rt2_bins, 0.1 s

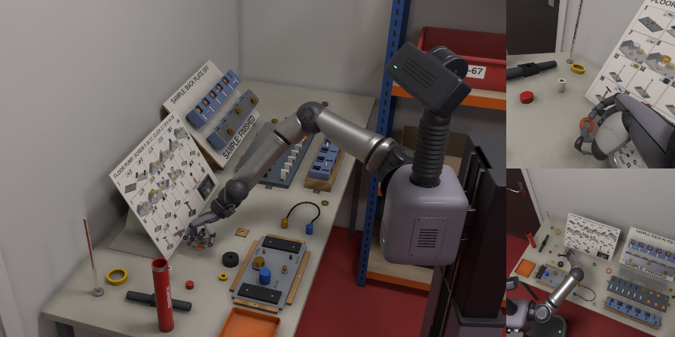R 605 -162 30, 5 47 -88, 99 -10 0, 9, tips 15 23 91, 15 53 92, 5 37 55, -8 35 49. Base. Camera 400 1149 1126, 3 -85 -53, -100 -4 0

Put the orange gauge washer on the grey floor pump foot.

0 128 128 128 128 128 128 255 128 128 128 128 128 128 128 128 128 128 128 128 128 128 128
